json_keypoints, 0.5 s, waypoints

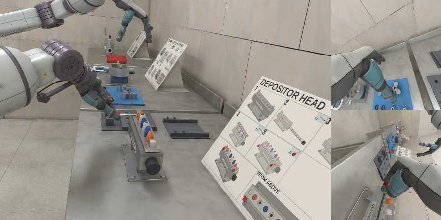R 565 -526 106, 67 -23 -70, 33 94 0, 2, tips 22 43 152, 24 75 154, 9 56 79. L 820 -127 298, 0 0 -100, -100 0 0, 119, tips 21 13 152, 30 -130 154, 6 -130 154. Camera 207 -1337 399, 53 80 -29, 84 -53 9
{"right": {"points": [484.8, -498.5, 190.5, 561.7, -537.0, 106.1, 569.0, -515.9, 106.1], "thumb": [21.8, 42.7, 152.3], "index": [23.9, 75.0, 153.9], "middle": [8.7, 56.0, 78.9]}, "left": {"points": [819.5, -126.8, 417.8, 750.0, -126.8, 297.8, 889.0, -126.8, 297.9], "thumb": [21.4, 13.5, 151.9], "index": [29.9, -129.6, 153.6], "middle": [5.8, -130.1, 154.5]}}

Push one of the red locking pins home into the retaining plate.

{"right": {"points": [508.6, -507.1, 190.2, 586.0, -544.5, 105.8, 592.6, -525.6, 105.9], "thumb": [23.6, 55.8, 148.3], "index": [25.7, 61.5, 149.5], "middle": [8.7, 56.1, 79.0]}, "left": {"points": [819.5, -127.0, 417.8, 750.0, -126.9, 297.9, 889.0, -126.9, 297.8]}}
